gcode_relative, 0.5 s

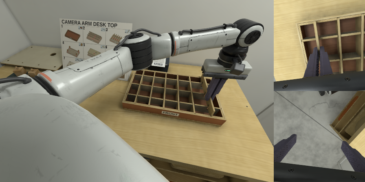R 335 -368 161, 0 0 -100, 53 85 0, 128. L 586 43 79, 0 -7 -100, -49 87 -6, 5. Base. Head 41 46. Camera 131 53 464, 52 46 -72, 66 -75 0

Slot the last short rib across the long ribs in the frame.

T2 G91 G1 X0.2 Y-3.2 Z-11.7 A2.3 B1.3 C0.3 S0.0
